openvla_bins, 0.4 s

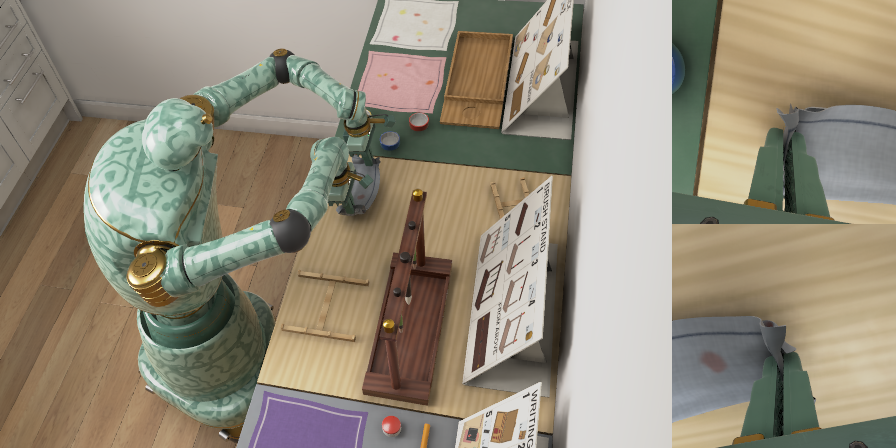R 37 -43 1991, 25 61 75, -26 79 -55, 3. L 91 -175 2083, 25 61 75, -25 79 -56, 4. Base. Camera 1627, -12 -60 -79

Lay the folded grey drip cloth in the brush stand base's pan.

127 135 120 127 131 126 8 126 136 120 127 131 126 9 128 128 128
